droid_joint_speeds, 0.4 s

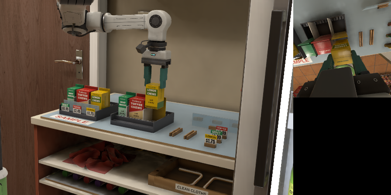R joints -45 73 96 121 -73 -94 -77, 653 -101 175, -1 0 -100, 0 -100 0, 51. Torso joints 559. Base. Camera -579 -747 436, 85 47 -22, 49 -87 4

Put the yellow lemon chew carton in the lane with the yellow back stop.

[0.04, -0.06, 0.15, -0.15, 0.15, 0.09, 0.06, 0.47, 0.001, 0.000, 0.000, 0.000]
